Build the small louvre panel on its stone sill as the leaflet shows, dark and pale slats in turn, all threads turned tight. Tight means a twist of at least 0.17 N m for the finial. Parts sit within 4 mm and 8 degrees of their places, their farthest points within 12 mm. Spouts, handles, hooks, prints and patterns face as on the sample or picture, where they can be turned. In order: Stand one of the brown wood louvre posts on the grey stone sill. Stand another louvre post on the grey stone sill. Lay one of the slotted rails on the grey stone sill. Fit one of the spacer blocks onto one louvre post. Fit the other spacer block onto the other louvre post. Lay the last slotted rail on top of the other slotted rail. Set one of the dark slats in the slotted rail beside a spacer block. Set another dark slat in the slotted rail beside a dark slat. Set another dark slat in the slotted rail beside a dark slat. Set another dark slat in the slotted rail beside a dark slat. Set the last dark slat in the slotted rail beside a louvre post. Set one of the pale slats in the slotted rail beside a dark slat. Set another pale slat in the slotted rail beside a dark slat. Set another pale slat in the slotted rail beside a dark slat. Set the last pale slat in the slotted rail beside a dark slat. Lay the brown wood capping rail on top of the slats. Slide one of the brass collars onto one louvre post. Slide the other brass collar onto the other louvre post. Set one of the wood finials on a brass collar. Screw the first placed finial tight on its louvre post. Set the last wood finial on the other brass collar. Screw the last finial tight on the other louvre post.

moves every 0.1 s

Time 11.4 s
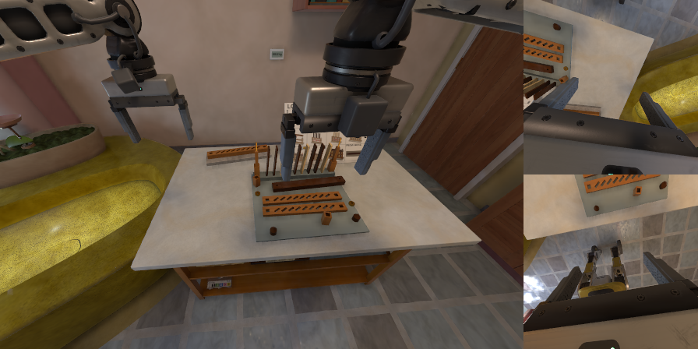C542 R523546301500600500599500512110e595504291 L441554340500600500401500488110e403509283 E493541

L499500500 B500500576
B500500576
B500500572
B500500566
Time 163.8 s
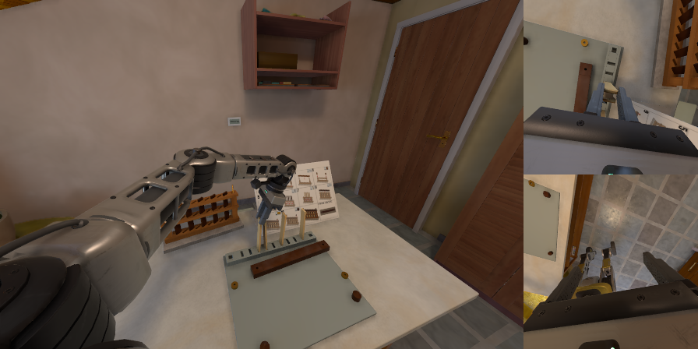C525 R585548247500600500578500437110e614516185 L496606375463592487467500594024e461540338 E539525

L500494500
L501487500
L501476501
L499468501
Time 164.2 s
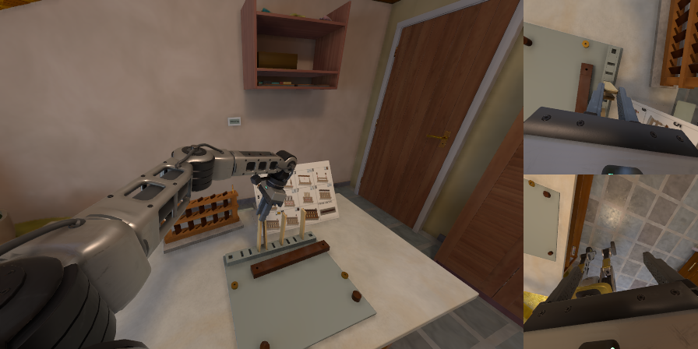C525 R585548247500600500578500437110e614516185 L496602375463592487467500594024e461538338 E539525

L488464500500502500500
L474463500499505500500e473479498
L463465503499507500500e465477495
L459469506500509500500e465479494
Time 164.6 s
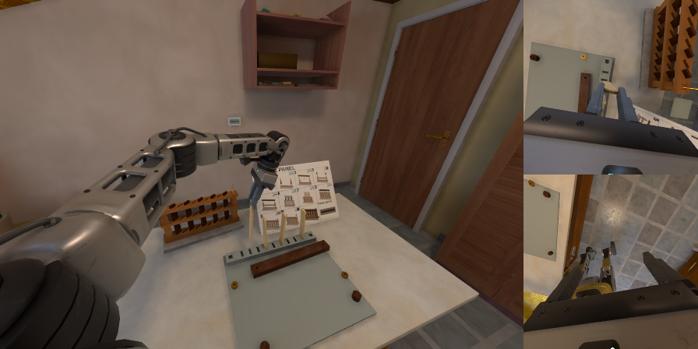C525 R585548247500600500578500437110e614516185 L489586375463592489472500596024e450529337 E539525

L457473509500511500500e464486492
L455475511499513500500e466490491
L454477513499513500500e467495490
L455478514500514499500
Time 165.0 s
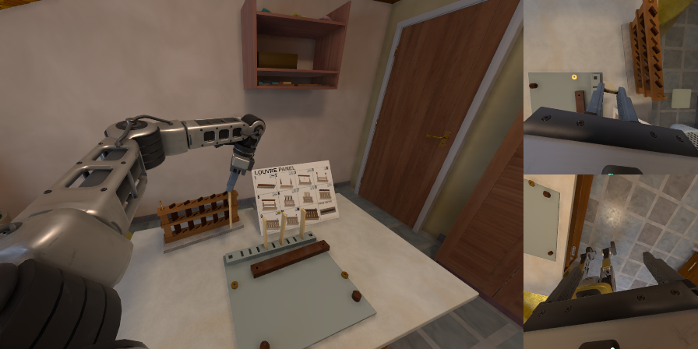C525 R585547247500600500578500437110e614516185 L468574380462593496491501600024e436525334 E539525

L455479514500514499500
L454479514500514500500
L454479515500515500500
L455480515500515500500
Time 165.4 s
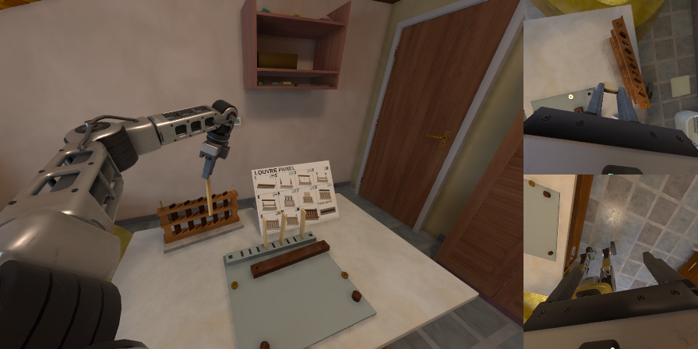C525 R585548247500600500578500437110e614516185 L448565386464593504512501599024e423525329 E539525

L455480514500515500500
L454481515500515500500
L453484515500515499500
L454489515500515499500
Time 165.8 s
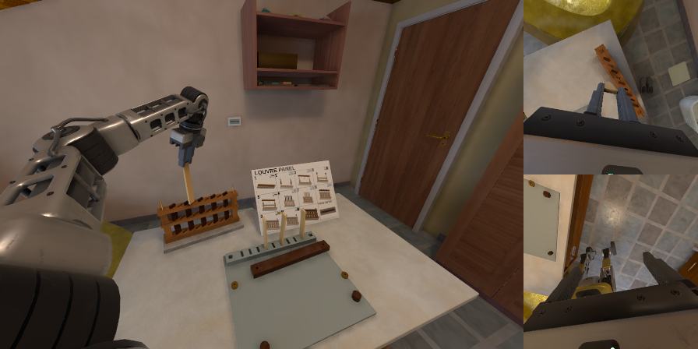C525 R585548247500600500578500437110e614516185 L431558392466593510531501595024e416526325 E539525

L460499513500513500500
L470508510500510500500
L483512506500506500500
L493512502
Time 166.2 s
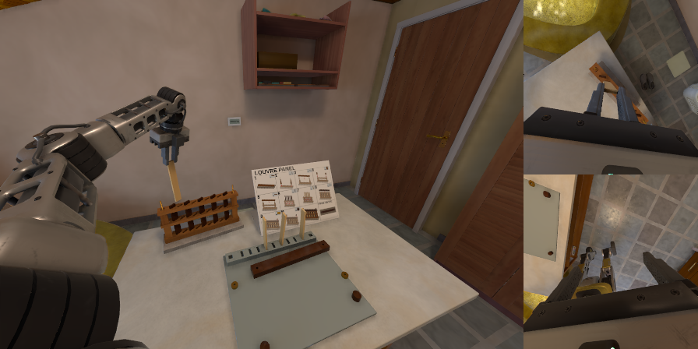C525 R585548247500600500578500437110e614516185 L415559397470594516547501588024e412529322 E539525

L498508500
L500503500
hold
hold
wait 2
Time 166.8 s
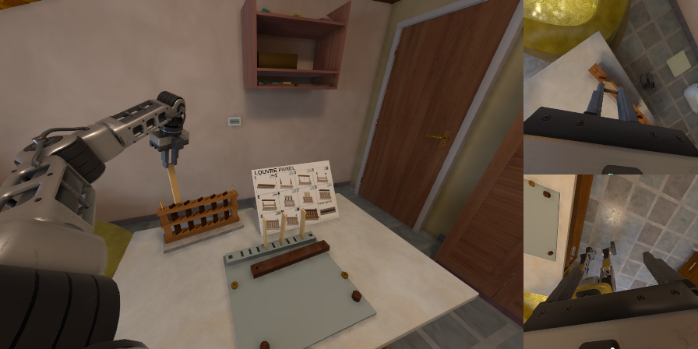C525 R585548247500600500578500437110e614516185 L415561397469594516547501588024e411530322 E539525

hold
L502504501
L504508501500501500500
L504509501
L501508500
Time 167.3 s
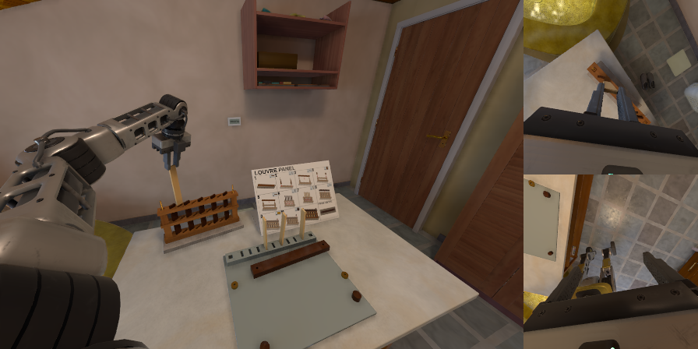C525 R585548247500600500578500437110e614516185 L416563397469594516548501588024e411530322 E539525

L500508500
L500509500
L500514500
L500520500
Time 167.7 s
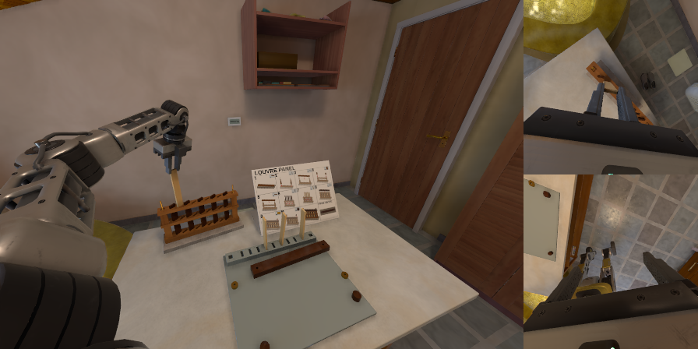C525 R585548247500600500578500437110e614516185 L416568397469594516548501588024e410532322 E539525

L499523500
L499523499
L500520499
L500517500
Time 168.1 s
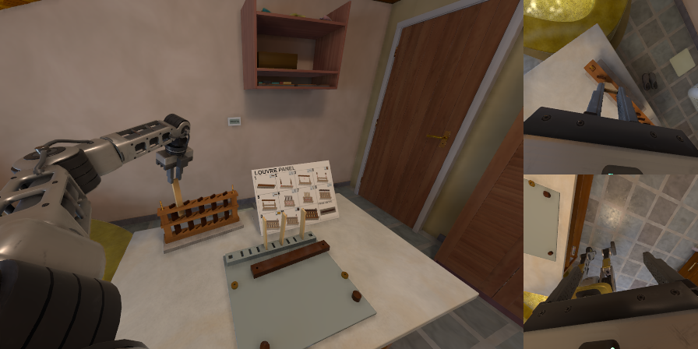C525 R585548247500600500578500437110e614516185 L416577397469594516548501588024e409534320 E539525

L500514500
L500514500
L499518500
L499522500
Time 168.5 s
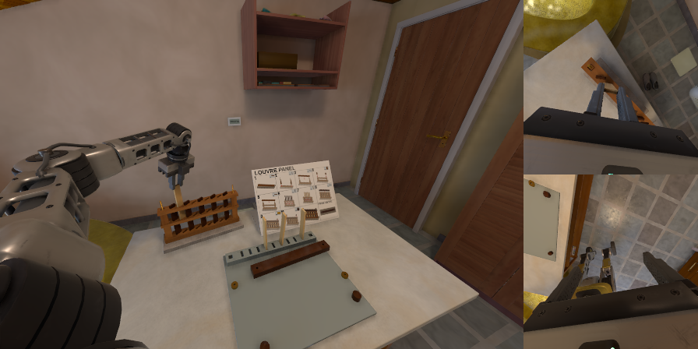C525 R585548247500600500578500437110e614516185 L416584397469594516548501588024e408536320 E539525

L500523500
L500523500
L500521499
L499519499
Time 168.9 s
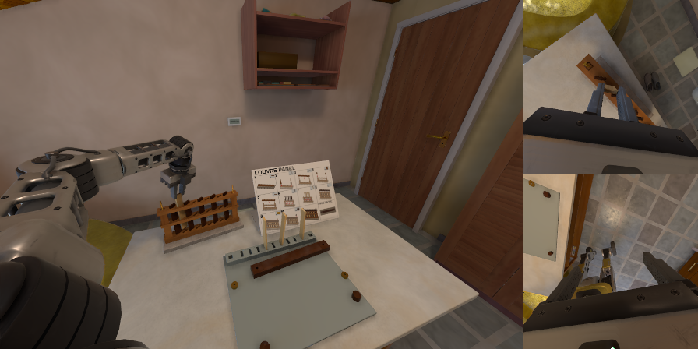C525 R585548247500600500578500437110e614516185 L415593397469594516548501588024e408537320 E539525

L499515500
L499512500
L499512499501500499500
L498513499501500498500
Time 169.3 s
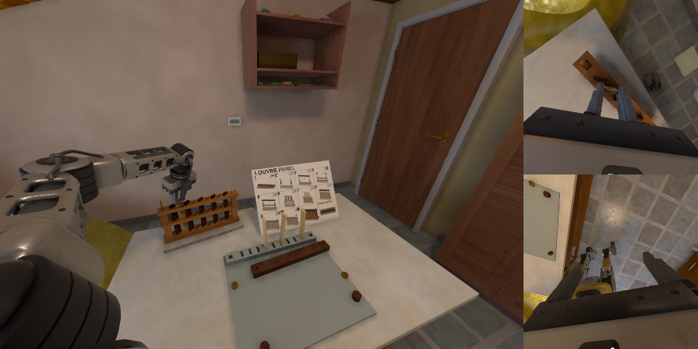C525 R585548247500600500578500437110e614516185 L415600397470594517548500588024e408538320 E539525

L498510499
L499506499
L500503500
L500501500
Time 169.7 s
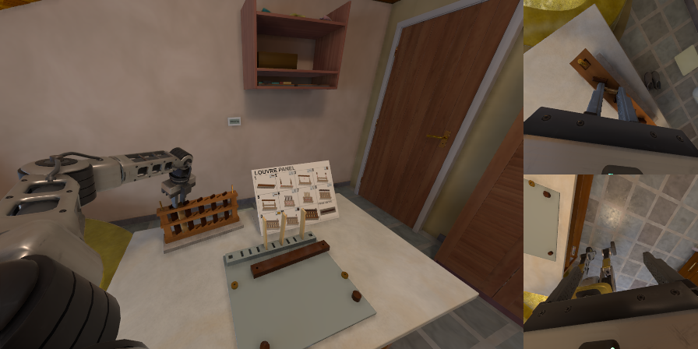C525 R585548247500600500578500437110e614516185 L415603396471594517548499588024e408539320 E539525

hold
hold
L500501500500500500510
L500501500500500500508
hold
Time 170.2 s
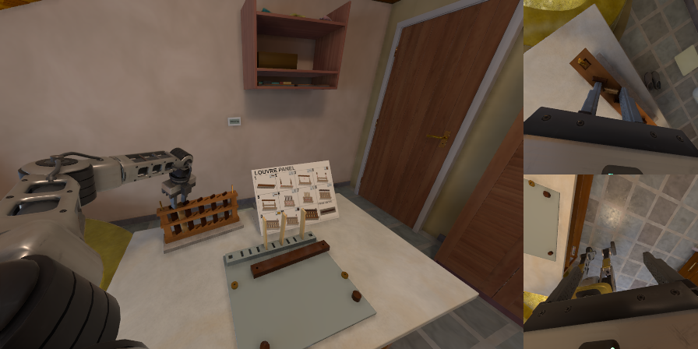C525 R585548247500600500578500437110e614516185 L415603396471594517548499588034e408539320 E539525

hold
L500498500
L500495500
L500490500
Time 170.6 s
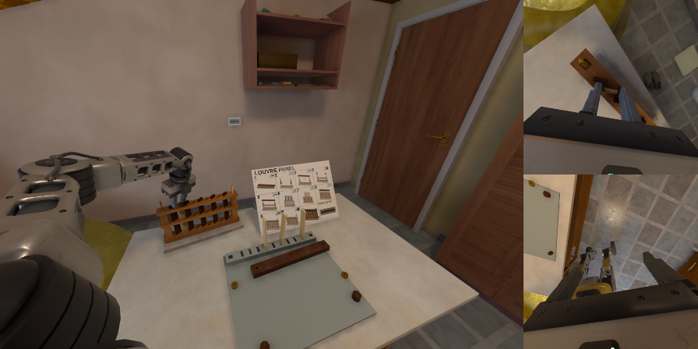C525 R585548247500600500578500437110e614516185 L415602396471594517548499588032e408539320 E539525

L500484500
L505480499500498500500
L515479496500496500500
L529483493500492500505
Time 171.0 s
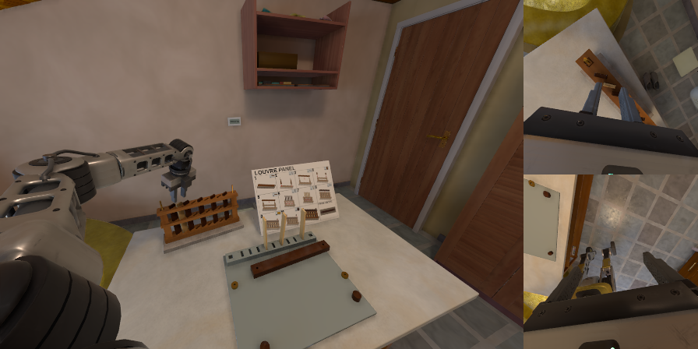C525 R585548247500600500578500437110e614516185 L417594396471594516546499589032e408538320 E539525

L542489490500488500500
L551494489500486499500
L554498488499485499500
L554500487499485499500
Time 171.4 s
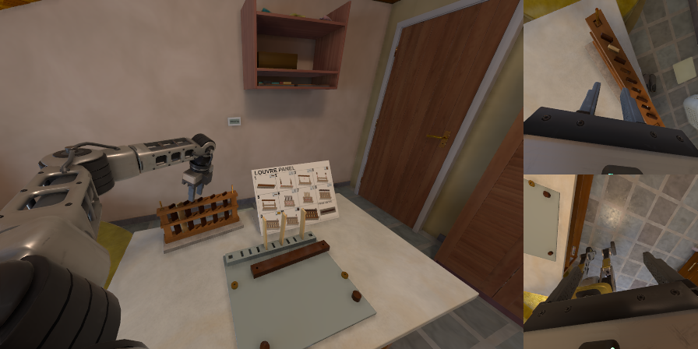C525 R585548247500600500578500437110e614516185 L437591391469595510527499596037e415535325 E539525

L554500487500485499500e529492517
L553500487500484499500e531492516
L553499487499484499500e534492515
L554500487499485499500
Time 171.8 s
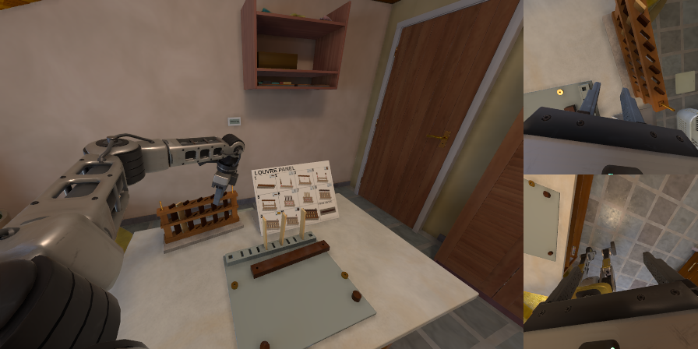C525 R585548247500600500578500437110e614516185 L460591386469595502505499600037e428532332 E539525

L554500487500485499500
L554500487500485499500
L554501488500485499500
L552503488500485499500
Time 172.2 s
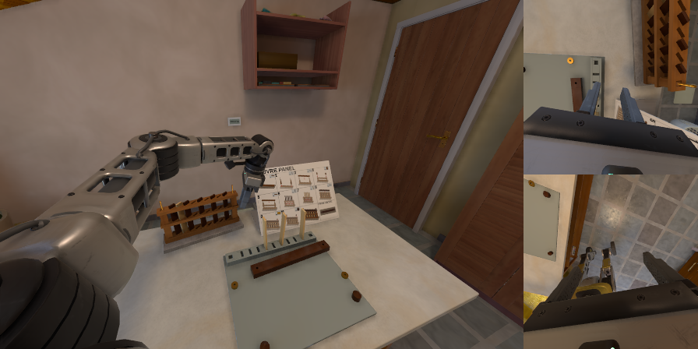C525 R585548247500600500578500437110e614516185 L484591380470595495483499598037e445532337 E539525

L547507489500486499500
L536509492500490499500
L521511495500494499500
L509510498
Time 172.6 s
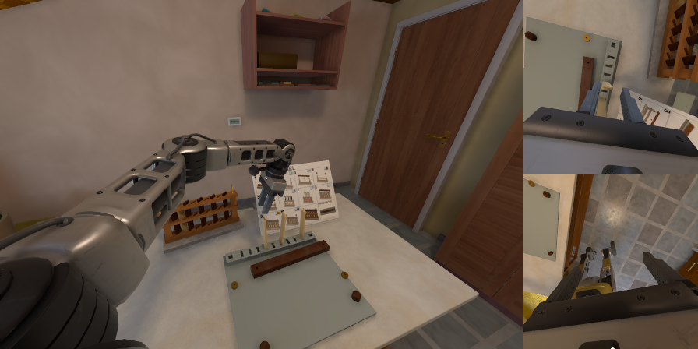C525 R585548247500600500578500437110e613516185 L499595376471595491468500595037e458534338 E539525

hold
hold
hold
hold
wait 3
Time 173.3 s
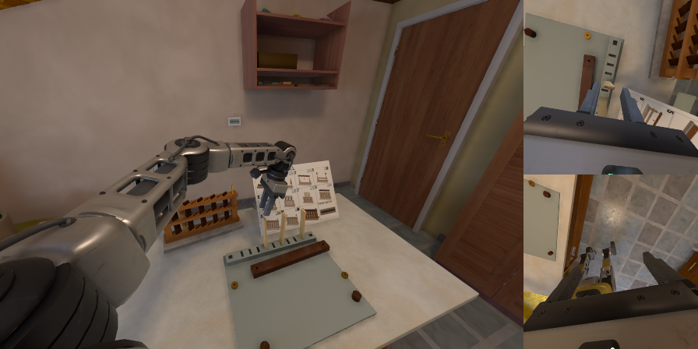C525 R585548247500600500578500437110e614516185 L500596376472596491467500594037e458535338 E539525

L500506500
L500513500499500500500
L500519500
L500520500
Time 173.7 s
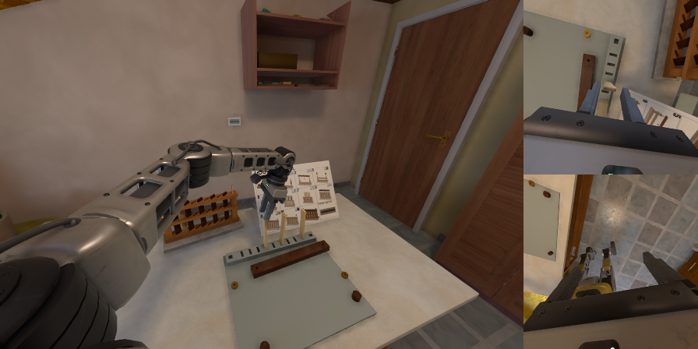C525 R585548247500600500578500437110e614516185 L500602376472595490467501594037e459537338 E539525

L500516500500499500500
L500511500
hold
hold
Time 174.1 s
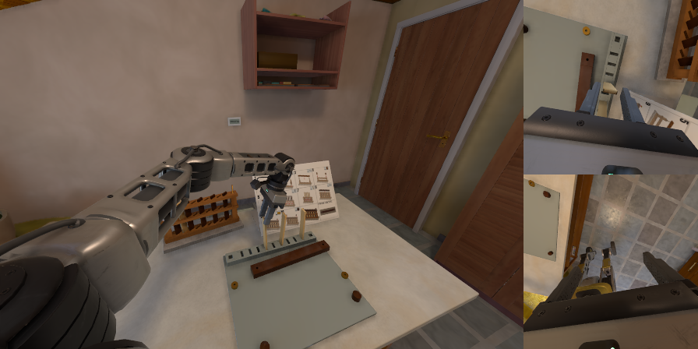C525 R585548247500600500578500437110e614516185 L500606376472595489466501594037e460539338 E539525

hold
L500500500500500500482
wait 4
L500500500500500500493
hold
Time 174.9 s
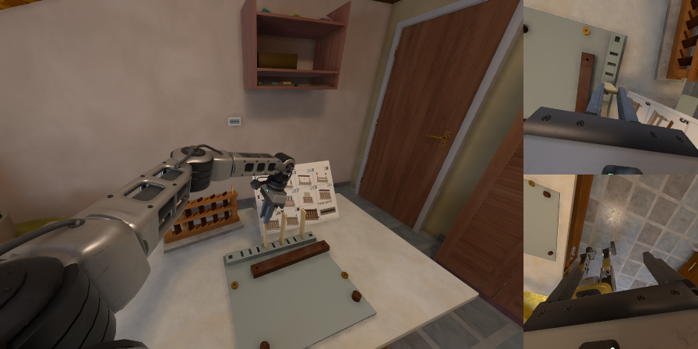C525 R585548247500600500578500437110e614516185 L500606376472595490466500594024e460539338 E539525

hold
L500494500
L500487500
L499477499
L497468500500501500500
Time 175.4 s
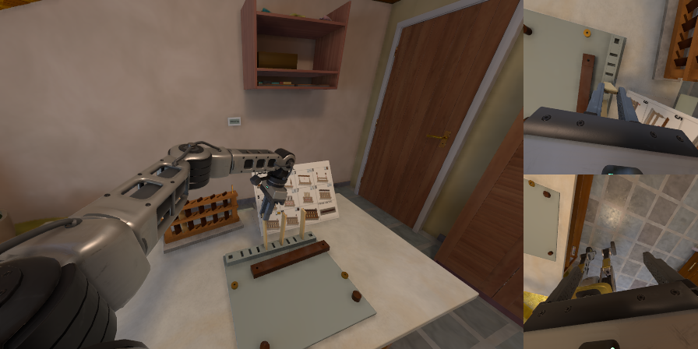C525 R585548247500600500578500437110e614516185 L500601376472595490466500594024e459537338 E539525

L490460503500503500500
L482456507500506500500
L471459511499510501500
L462465514499513502500
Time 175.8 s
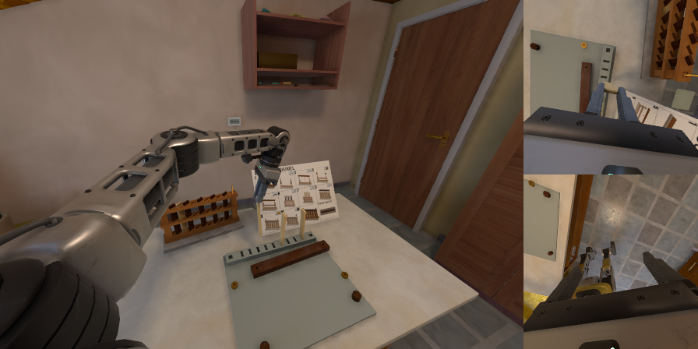C525 R585548247500600500578500437110e614516185 L492583379471595492475501597024e453529337 E539525

L456471516500514502500
L454474517500515501500e472488494
L453476518500515501500
L453477518500515501500
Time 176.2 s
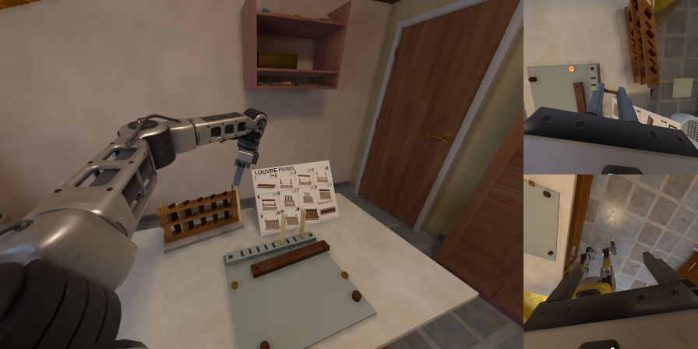C525 R585547247500600500578500437110e614516185 L476572385469595497494501600024e441525335 E539525

L453478518500516502500
L453478518500516502500
L453478518500516502500
L452478518500516501500
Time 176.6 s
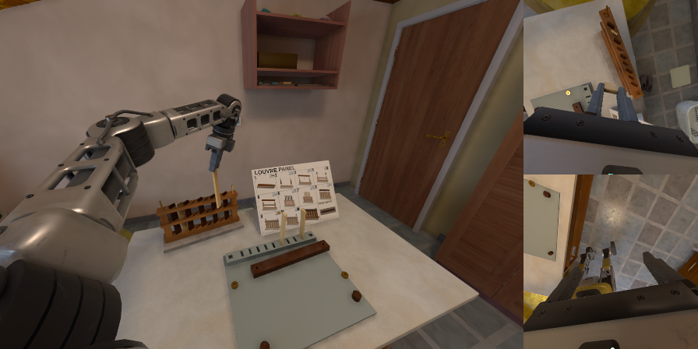C525 R585547247500600500578500437110e614516185 L453562394467594506520501598024e431523332 E539525

L452481519500517501500
L453486519500517501500
L458497516500514502500
L466506513500511502500
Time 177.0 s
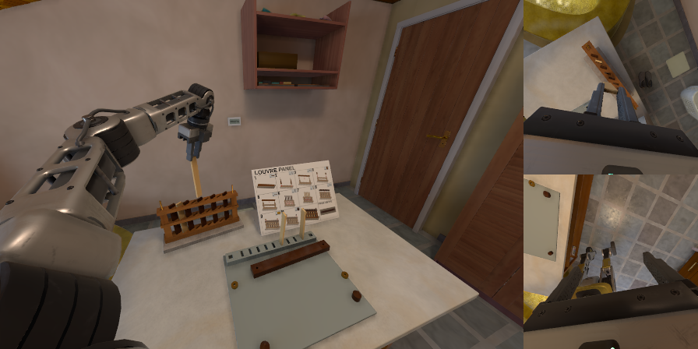C525 R585547247500600500578500437110e614516185 L433556401468594513541502591024e425523329 E539525

L480512509500508501500
L492513504
L499508501
L500503500
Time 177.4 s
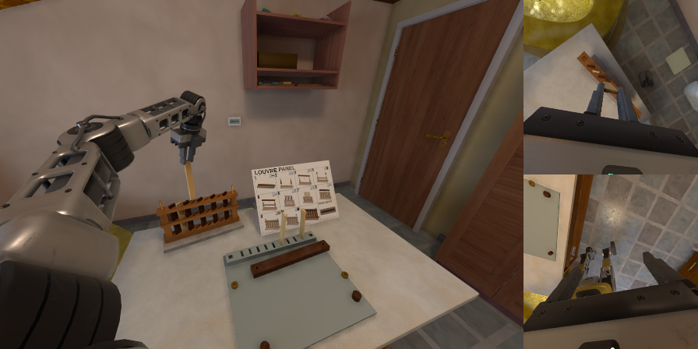C525 R585547247500600500578500437110e614516185 L427560404468594515548502588024e423525328 E539525

hold
hold
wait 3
L499504498501500499500
L498509497
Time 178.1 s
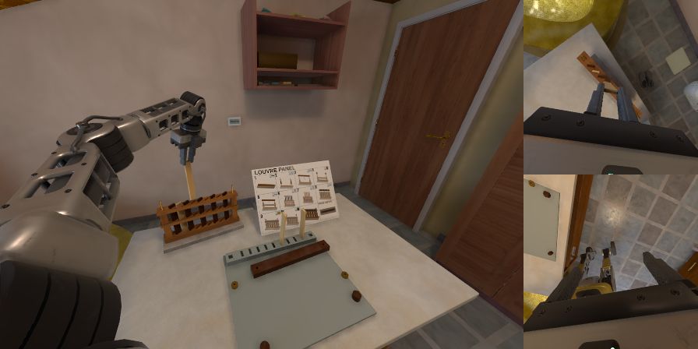C525 R585547247500600500578500437110e613516185 L427561403469594515548501588024e422526328 E539525

L498510498501499499500
L500508499
L501509500
L500512500
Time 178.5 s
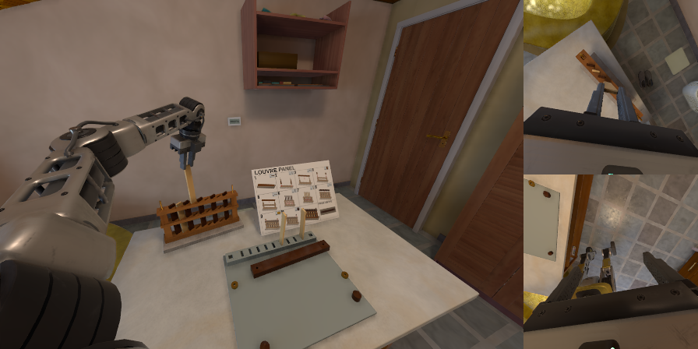C525 R585547247500600500578500437110e613516185 L427565403469594516547500588024e420528327 E539525

L499518500
L499523500e495504497
L500525500
L501523500
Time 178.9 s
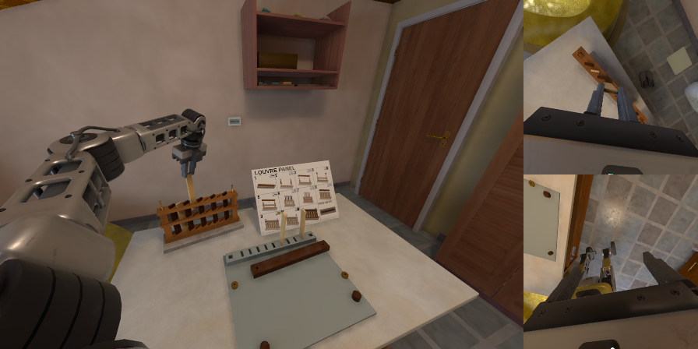C525 R585547247500600500578500437110e614516185 L427573403469594516547500588024e418530327 E539525

L500519500
L500515500
L500516499
L500520499
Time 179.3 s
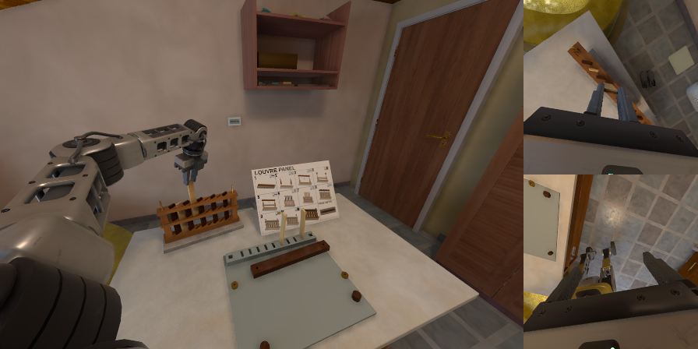C525 R585548247500600500578500437110e614516185 L427582403469594516547500588024e418532327 E539525

L499523500
L500524500
L500524500
L500523500
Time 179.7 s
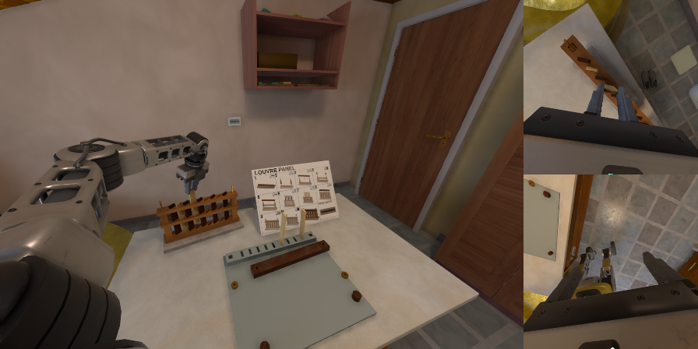C525 R585548247500600500578500437110e614516185 L427592402469594516547500588024e417535327 E539525

L500518500
L500514500
L500514499
L500515499501500500500
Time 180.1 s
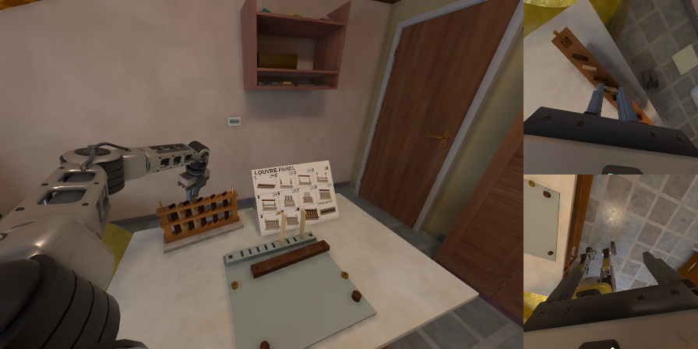C525 R585548247500600500578500437110e614516185 L427600402469594516547500588024e418536327 E539525

L500512499
L500507499
hold
L499501500
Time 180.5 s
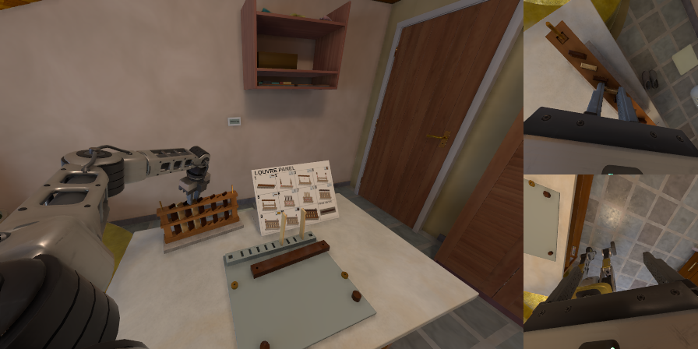C525 R585548247500600500578500437110e614516185 L427603402469594517547499588024e417537327 E539525

hold
hold
L500501500500500500510
L500501500500500500508
